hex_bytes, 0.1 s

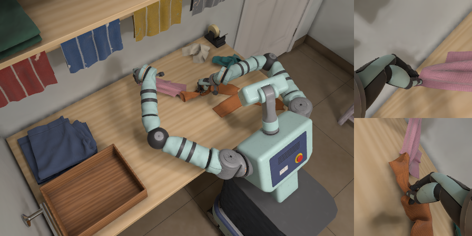R 153 1225 999, -1 100 0, -83 -1 55, 0, tips 19 44 101, 20 55 108, 4 31 99. L -174 1127 986, -9 99 10, 58 13 -81, 0, tips 16 -31 105, 18 -40 105, 4 -35 104. Base. Camera 2052, 1 83 56, 100 -2 0

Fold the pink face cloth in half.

800800800800800800FFF80080080080080080080080080084084E75F7D27F9858FFF800800800800800800800800800800800800
